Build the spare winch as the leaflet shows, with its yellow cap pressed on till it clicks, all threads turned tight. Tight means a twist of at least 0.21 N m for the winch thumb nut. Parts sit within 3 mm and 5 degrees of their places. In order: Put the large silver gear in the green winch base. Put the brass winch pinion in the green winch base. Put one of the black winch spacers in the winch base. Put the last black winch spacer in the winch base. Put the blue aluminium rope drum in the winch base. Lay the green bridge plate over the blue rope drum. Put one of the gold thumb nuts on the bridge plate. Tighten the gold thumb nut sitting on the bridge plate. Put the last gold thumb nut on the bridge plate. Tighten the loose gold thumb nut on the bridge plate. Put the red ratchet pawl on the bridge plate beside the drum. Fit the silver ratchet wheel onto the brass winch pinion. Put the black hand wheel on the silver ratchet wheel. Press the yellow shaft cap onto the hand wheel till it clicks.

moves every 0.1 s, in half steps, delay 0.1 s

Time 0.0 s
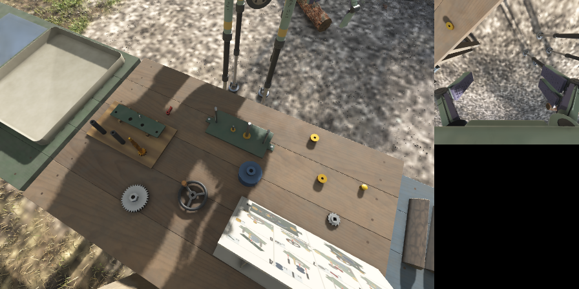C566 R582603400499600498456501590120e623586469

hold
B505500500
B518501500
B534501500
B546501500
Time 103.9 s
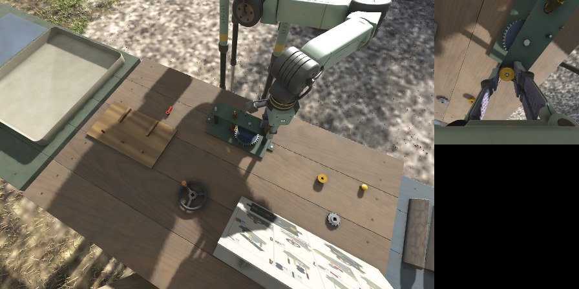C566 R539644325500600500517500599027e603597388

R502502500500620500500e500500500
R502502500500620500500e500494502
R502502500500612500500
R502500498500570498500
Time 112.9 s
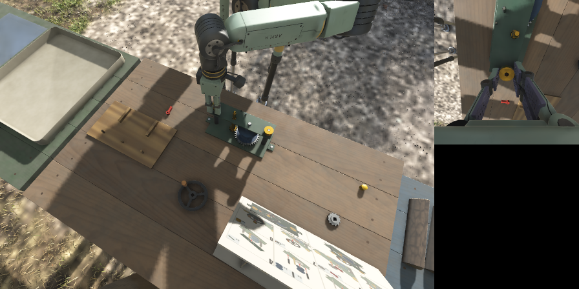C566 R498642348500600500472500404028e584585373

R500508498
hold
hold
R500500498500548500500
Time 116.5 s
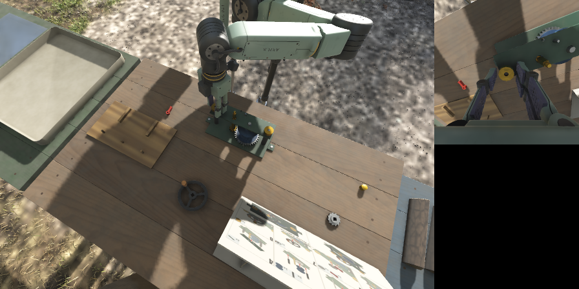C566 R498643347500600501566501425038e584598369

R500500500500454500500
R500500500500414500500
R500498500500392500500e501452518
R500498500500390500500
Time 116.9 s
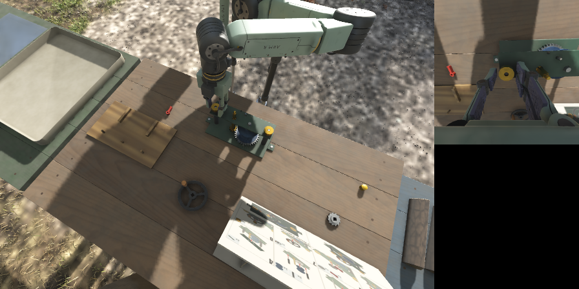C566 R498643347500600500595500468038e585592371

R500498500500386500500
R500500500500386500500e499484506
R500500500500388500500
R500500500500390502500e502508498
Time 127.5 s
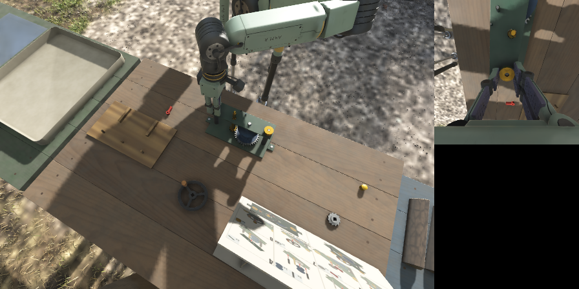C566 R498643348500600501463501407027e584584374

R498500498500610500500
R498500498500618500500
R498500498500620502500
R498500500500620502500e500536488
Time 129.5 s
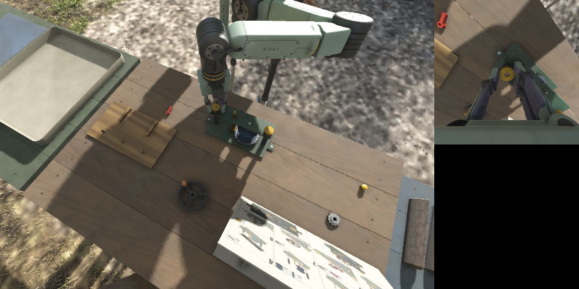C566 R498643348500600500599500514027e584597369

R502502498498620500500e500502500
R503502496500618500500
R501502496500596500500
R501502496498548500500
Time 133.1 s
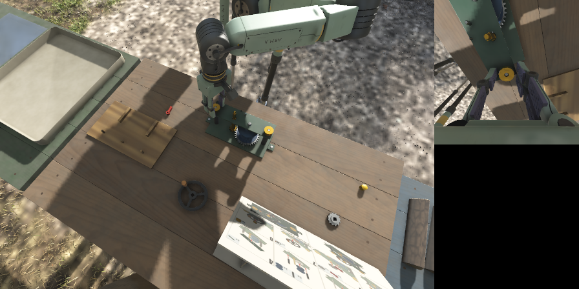C566 R498644347500600500440500420038e584586374

R500500500500474500500
hold
R500500500500500500500
R500500500
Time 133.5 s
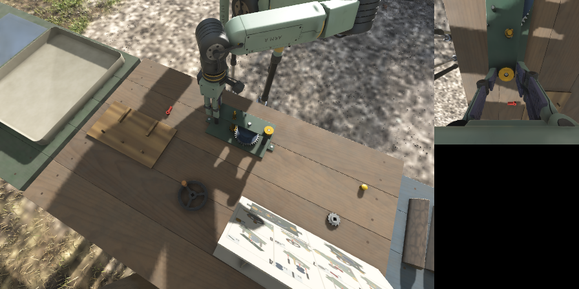C566 R498643347500600500459500409038e584584374

R500500500500500500461
hold
hold
hold
hold
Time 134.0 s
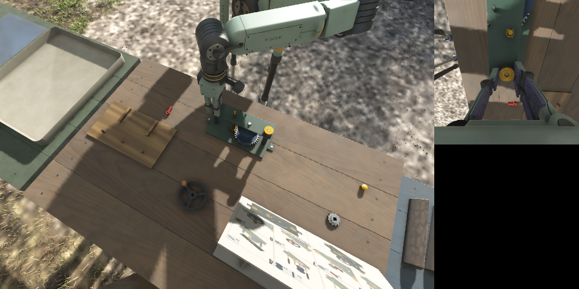C566 R498644348500600500459500409028e584584374

hold
R500500498500508500500e503508496
R500500498500548500500e502526488
R498500498500594500500
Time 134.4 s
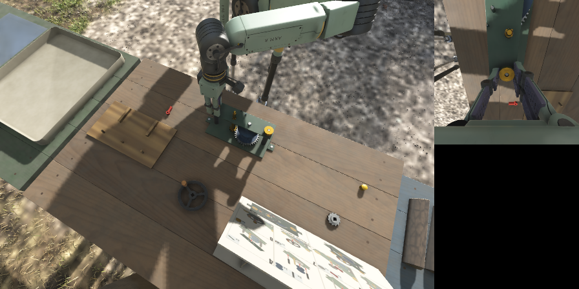C566 R498644348500600500447500415027e584586373

R498500500500618500500
R498500500500618502500
R500500500500620502500e497552481
R500500500500620500500e500528490
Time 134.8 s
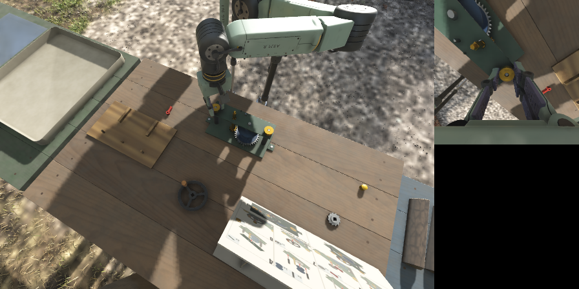C566 R498644347500600500401500486027e584596369

R500500500500620500500e500506498
R500500500500620500500e500506498
R500500500500620500500e502500500
R500500500500618500500e502496502
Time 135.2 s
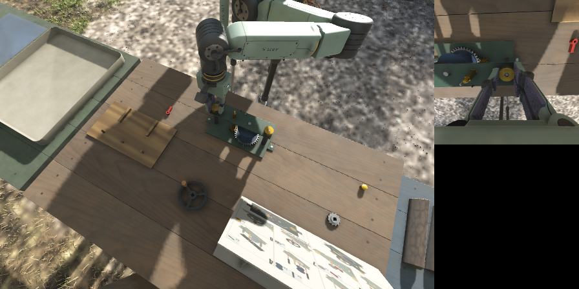C566 R498644347500600500427500568027e584597369

R500500500500618500500e503492505
R502500500500622500500
R502500500500620500500e502502500
R502500500500622500500e500502500
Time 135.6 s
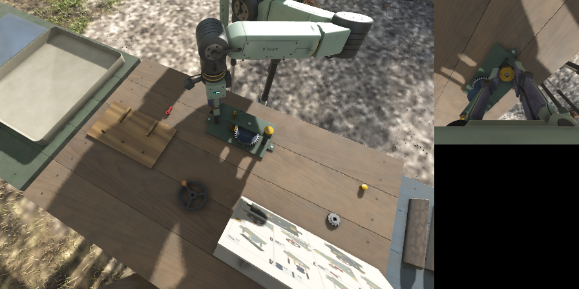C566 R498644348500600500505500600027e584597369

R502500500500618500500e500496502
R502500498500618500500e500502500
R502500498500620500500e500502500
R502500498500622500500e500500500
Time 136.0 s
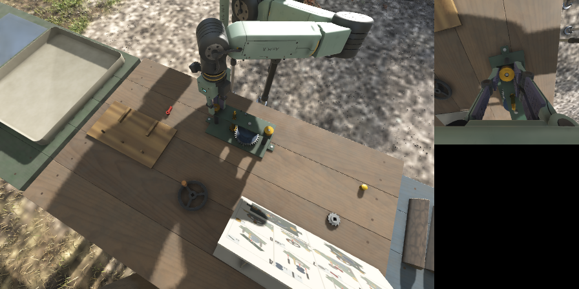C566 R498644348500600500580500560027e584598369

R502500498500618500500e500496502
R502500498500618500500e500494502
R502500498498620500500e498506498
R500500498498620500500e500498500
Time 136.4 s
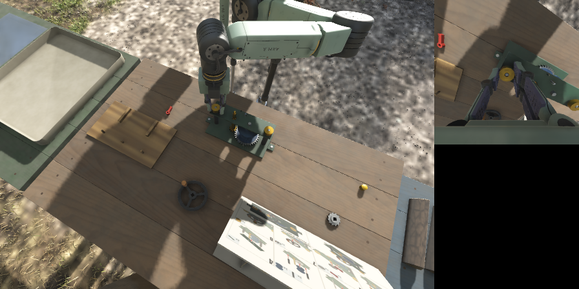C566 R498644348500600500597500476027e585597369

R500500498498620500500
R500500498500612500500
R500500498500570500500
hold
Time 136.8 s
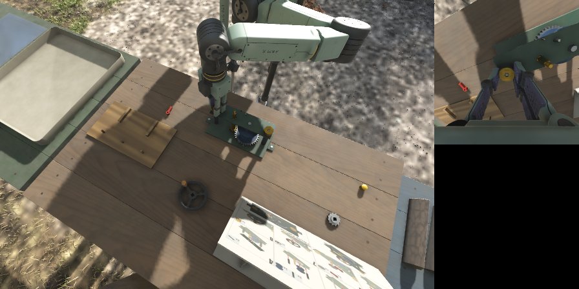C566 R498644348500600500556500417027e584601368

R500500498498504500500
hold
R500500498500500500511
hold
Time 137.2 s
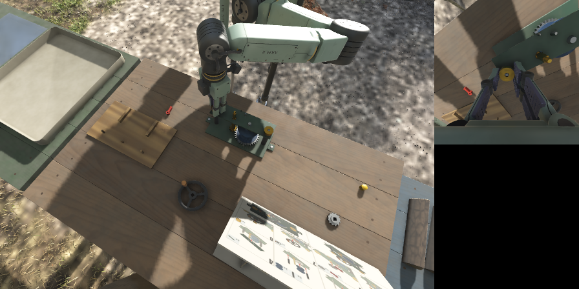C566 R498644348500600500554500416028e584602368

hold
hold
R500500500498492500500e501488504
R500500500498452500500
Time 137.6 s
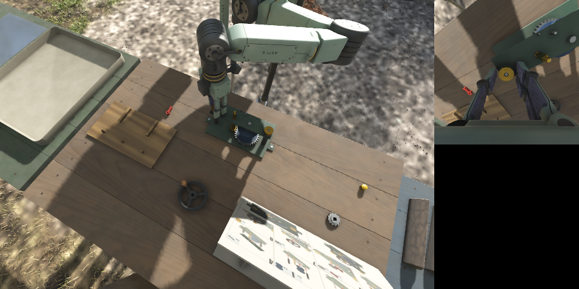C566 R498644347500600500556500417038e584601368

R500500500500408500500
R500500500500386500500
R500500500500382500500
R500500500500384502500
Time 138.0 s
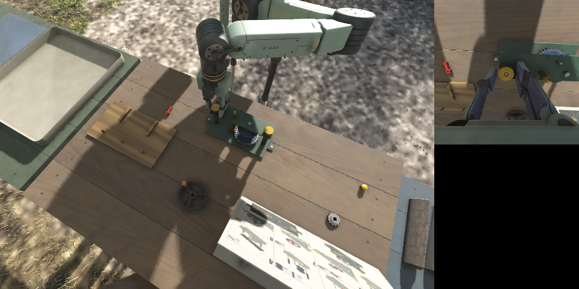C566 R498644348501600500597499477038e584593370

R500500500500382502500e500452520
R500498500500384500500e500474510
R500498500500384500500e501486506
R498500500500382502500e500502500
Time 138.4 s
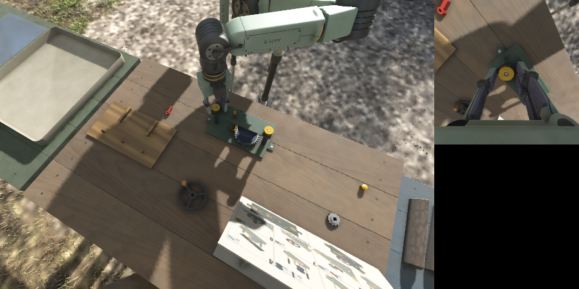C566 R498644348500600500581500559038e584587373

R500500500500384500500e498498500
R500500500500382500500e500504498
R500500500500382500500e502496502
R500500500500384502500e502504500
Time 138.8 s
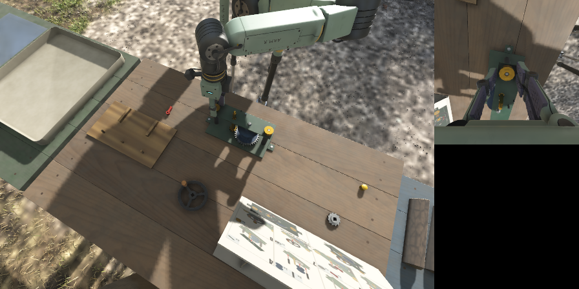C566 R498644348500600500509500600038e584587373

R500500500500384500500e502496502
R500500500500382500500e501508496
R500500500500382500500e500498500
R500500500500384500500e502506498
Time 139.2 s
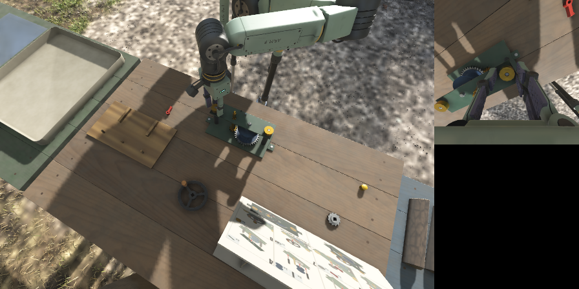C566 R498644347500600500430500572038e584587373

R500500500500384500500e500496502
R500500500500382500500e502502500
R500500500500380500500e501492504
R500500500500384500500e500504498
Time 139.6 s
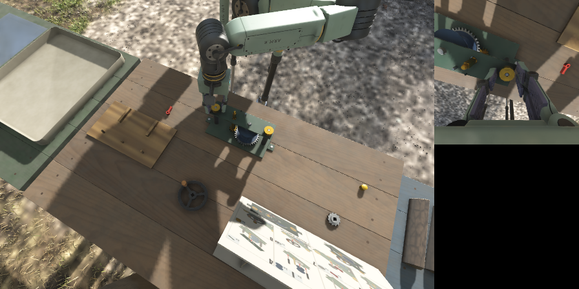C566 R498644348500600500400500495038e584587373

R500500500500390500500e500496502
R500500500500430500500
R500500500500472500500
hold
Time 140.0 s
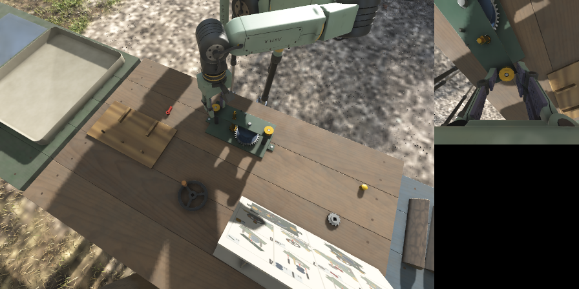C566 R498644348500600500416500446038e584586373

hold
R500500500500502500462
hold
hold
hold
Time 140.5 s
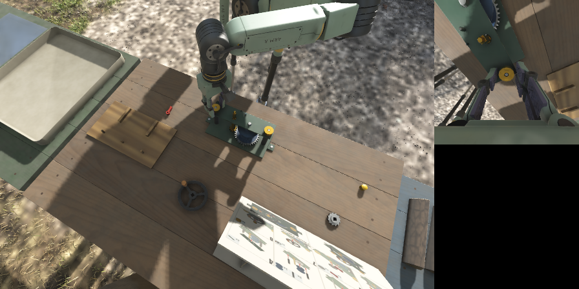C566 R498644348500600500416500445034e584585374

hold
hold
R500500500500506500500
R500500500500544500500
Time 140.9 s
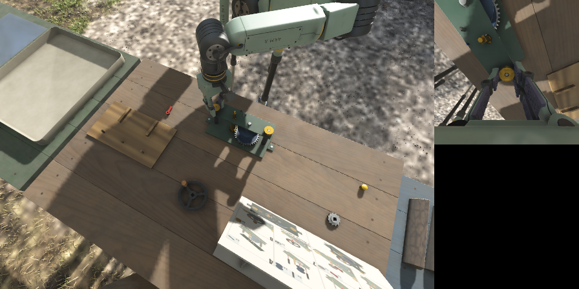C566 R498644348500600500416500446027e584586374

R500500500500586500500
R500500500500606500500
R500500500500610500500
R500500500500610500500e497548481
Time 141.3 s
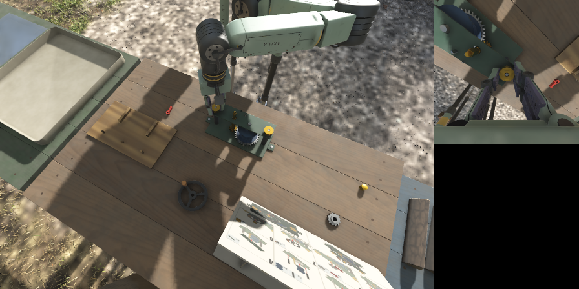C566 R498644348500600500400500494027e585591371

R500500500500610500500e502536488
R500500500500612500500e500506498
R500500500500610500500
R500500500500610500500e502496502
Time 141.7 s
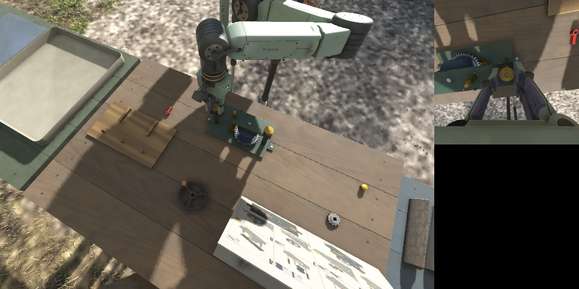C566 R498644347500600500427500568027e584597369

R502500500500610500500e502498502
R502500500500610500500e502496502
R502500500500610500500e498500500
R502500500500610500500
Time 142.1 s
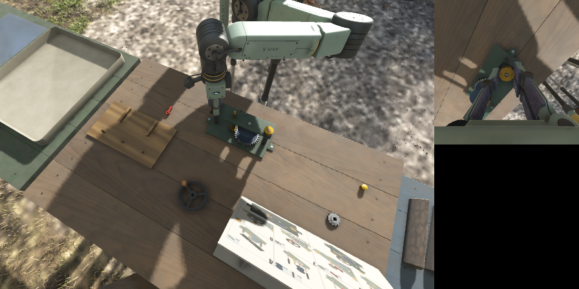C566 R498644348500600500508500600027e585597369

R502500498500612500500e500496502
R502500498500612500500
R502500498500610500500e500494502
R502500498500610500500e500494502
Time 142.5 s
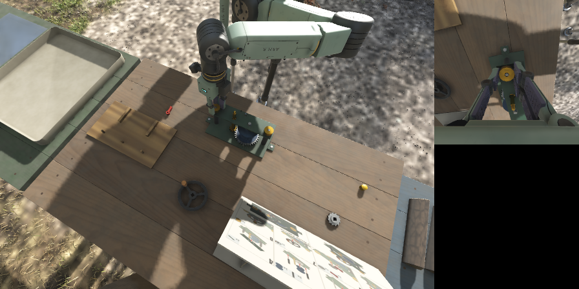C566 R498644348500600500578500563027e585598369

R502500498498610500500e498500500
R502500498498612500500e502496502
R502500498498610500500
R500500498498610500500e500500500
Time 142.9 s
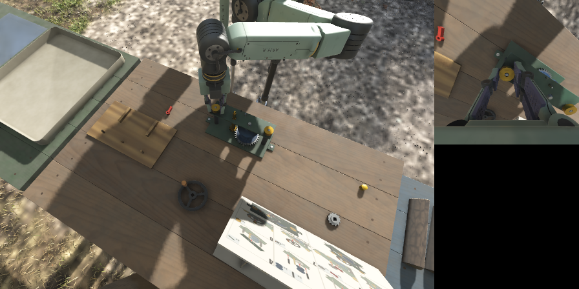C566 R498644348500600500599500487027e585598369

R501500496498604500500e500494502
R499500496498568500500
R499500496498530500500
hold
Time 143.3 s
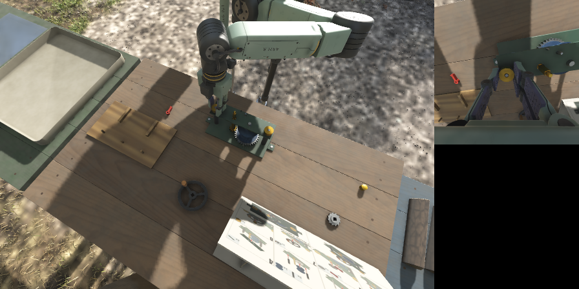C566 R498644348500600500577500436028e584597369

hold
R499500496500502500510
hold
hold
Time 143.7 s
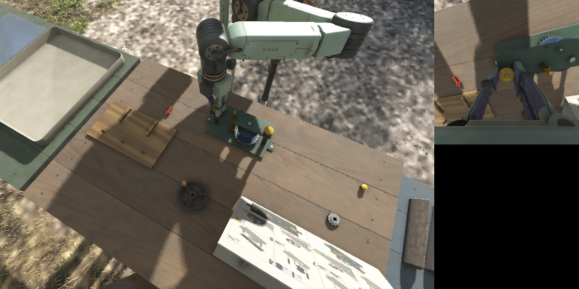C566 R498644348500600500575500434030e584598369

hold
R500500502
hold
hold
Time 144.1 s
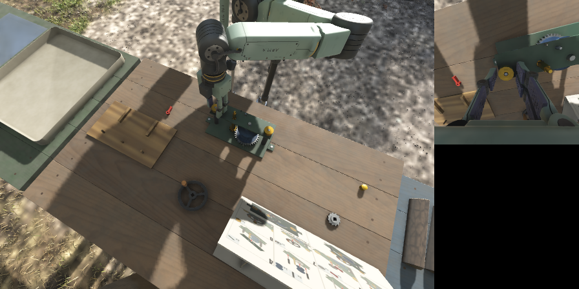C566 R498644347500600500575500434038e584598369

hold
R500484500
R498464500500496500500
R489442502500480500500
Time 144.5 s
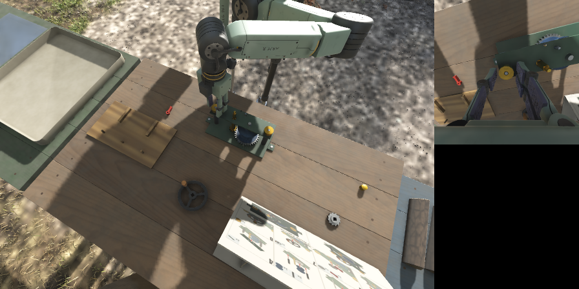C566 R498640347500600500576500435038e584596369

R481434505500458500500
R470456509500436500500
R462484509500422500500e473444505
R457504511500414500500e470460499
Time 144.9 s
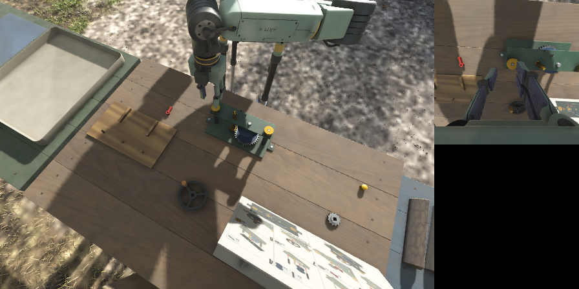C566 R492631349500600500596500471038e578585369

R457512511500412500500e470488486
R458518509500412502500e469504478
R460520509500412502500e470512476
R459520511500414500500e469508478
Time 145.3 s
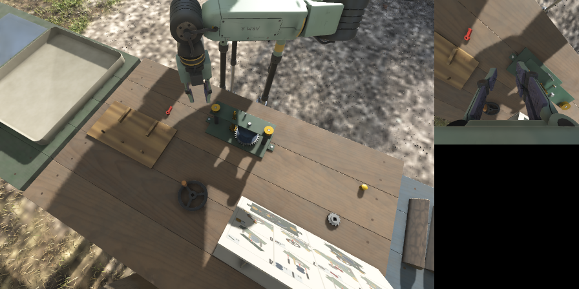C566 R483634351500600500594500534038e572584366

R459522511500414500500e465508479
R460522509500414500500e465510479
R459524511500412502500e465514479
R457524511500412502500e464504483
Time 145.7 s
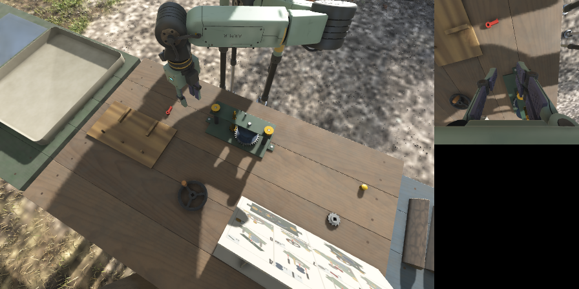C566 R475638353500600500562499578038e566585362

R457526511500412500500e463514479
R457526511500412500500e460510483
R459526511500414500500e464502487
R459524511498412502500e462512485
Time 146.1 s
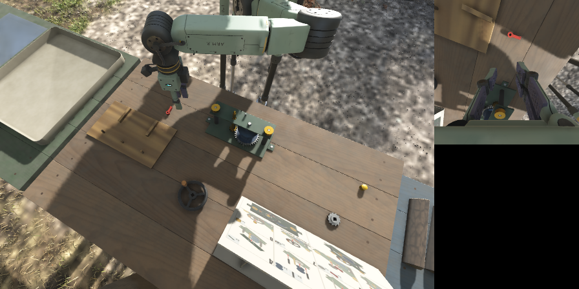C566 R466644355500600500502499600038e558587358

R459526511500414502500e464514485
R459530511500414500500
R460532509500414500500e461508489
R462536509500416502500e462524485
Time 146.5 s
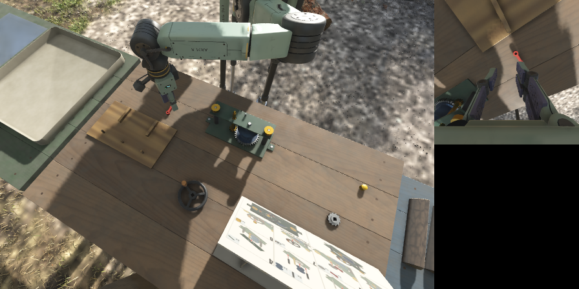C566 R456651358500600500436500577038e547588355

R464544508500420502500e464522487
R472542507500442500500e471510493
R485532505500468500500
R494518501500486502500
